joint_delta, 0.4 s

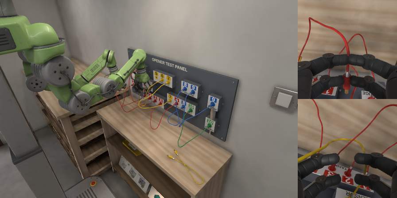R joints -14 15 59 36 128 138 27, 591 -66 225, 4 1 -100, -42 91 0, 20, tips 19 -18 131, 18 18 130, -18 18 130, -18 -18 131. L joints -10 -10 60 71 125 147 44, 516 99 216, 14 -10 -98, -1 99 -11, 0, tips 19 6 130, 18 -4 130, -18 -11 129, -18 11 129. Torso joints 773. Base. Camera -50 -914 805, 54 67 -51, 76 -65 -6

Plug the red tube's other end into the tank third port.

R483386593566453560534499t500500500i500500500m500500500r500500500 L500502499499501499500500t500491493i500515489m500514491r500485491
